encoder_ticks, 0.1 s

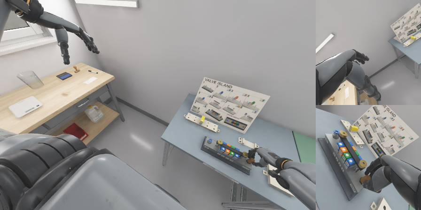R joints 16 74 -48 106 53 -30 19, 535 -325 85, -1 -1 -100, 90 43 -1, 17, tips 17 30 123, 25 64 125, 6 63 124, -13 40 66. L joints -40 75 85 120 101 -98 11, 331 509 552, 0 0 -100, -100 0 0, 96, tips 17 13 122, 29 -106 123, 6 -107 125, -18 -107 121. Torso joints 816. Base. Camera 120 41 720, 58 35 -74, 51 -86 0
2234,2890,1506,3258,2647,1706,2259,17,17,30,123,25,64,125,6,63,124,-13,40,66,1597,2906,3014,3417,3196,936,2174,96,17,13,122,29,-106,123,6,-107,125,-18,-107,121,816,0,0,2048

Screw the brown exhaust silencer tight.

2327,2924,1438,3227,2929,1733,1935,11,17,35,122,25,61,124,6,61,123,-13,40,67,1597,2907,3014,3416,3196,935,2174,96,17,13,122,29,-106,123,6,-107,125,-18,-107,121,816,0,0,2048
